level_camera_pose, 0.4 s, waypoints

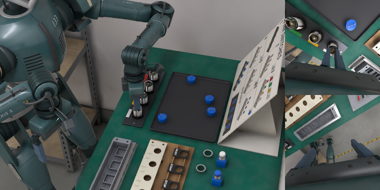R -270 954 839, 0 100 0, -57 0 -82, 110. L -69 1135 1164, 0 100 0, 9 0 -100, 13. Base. Camera 1195, -3 68 73, 100 4 0
R433739460500600500443500418110 L483784541500600500509500400013 B500500500

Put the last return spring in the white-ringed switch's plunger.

R433738460 L483785541501600500510500401028 B500501500
